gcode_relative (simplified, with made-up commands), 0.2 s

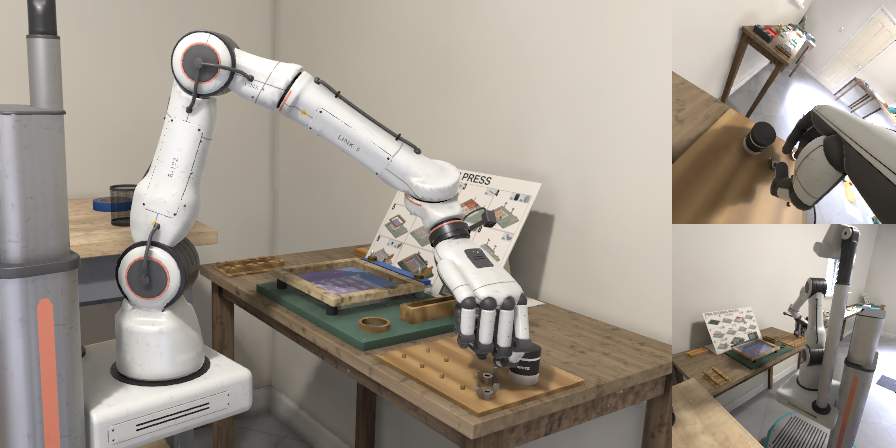R 373 -465 32, -2 -3 -100, -20 -98 3, 6, tips 25 47 155, 25 87 157, 9 61 106, -14 57 94, -30 55 84. Base. Camera -494 -1095 455, 64 74 -20, 76 -65 3

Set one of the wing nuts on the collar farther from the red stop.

G91 G1 X-1.0 Y1.0 Z-4.7
